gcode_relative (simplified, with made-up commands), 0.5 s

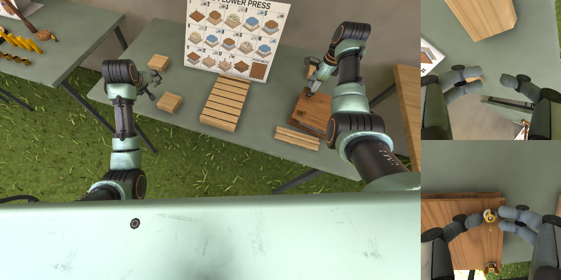R 613 -442 62, 0 0 -100, 86 -50 0, 21, tips 0 -20 130, 12 18 130, -12 19 131. L 634 231 86, 58 -1 -82, -47 82 -34, 24, tips 0 22 129, 12 -20 131, -12 -20 130. Base. Camera 117 -3 613, 45 -1 -90, -3 -100 0

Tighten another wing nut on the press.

T1 G91 G1 X-0.1 Y0.4 Z-0.5 A0.1 B0.2 C-1.2 S7.2
T1 M100 (thumb) 0.0 4.8 -0.1
T1 M100 (index) 0.0 -8.9 -0.2
T1 M100 (middle) 0.0 -9.3 0.2
T2 G91 G1 X0.0 Y0.0 Z0.0 A0.0 B0.0 C0.0 S24.6
